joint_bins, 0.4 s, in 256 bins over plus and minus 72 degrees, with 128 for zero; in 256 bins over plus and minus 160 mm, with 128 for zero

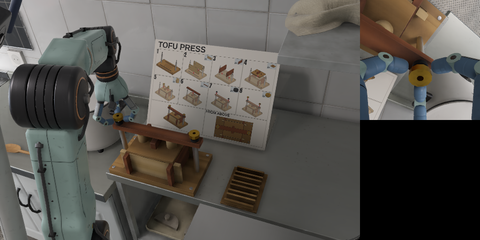R joints -40 -9 108 -8 72 -71, 284 210 157, 0 1 -100, -38 93 1, 34, tips 0 -25 132, 21 12 132, -21 12 132. Torso joints 123. Base. Camera -167 -479 774, 56 54 -63, 64 -76 -9

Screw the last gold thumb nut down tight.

128 128 128 128 128 44 60 128 128 128 128 128 128 128 128 128 128 128 128 128
